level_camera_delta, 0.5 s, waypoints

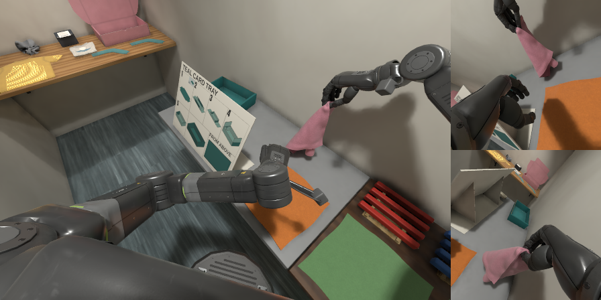R 330 375 467, -8 99 11, -61 -13 78, 0, tips 15 45 121, 17 60 126, 3 56 124, -13 51 122, -28 54 110. L 150 489 307, 3 96 28, -38 27 -88, 40, tips 15 -19 124, 21 -74 125, 4 -75 125, -13 -75 121, -27 -76 109. Base. Head 14 52. Camera 1443, 0 79 61, 100 0 0

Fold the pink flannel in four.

R500500500500500500501t505524487i503478492m502492496r500500500l500500500 L500500500500500500499t500500500i500500500m500500500r500500500l500500500 B500500500
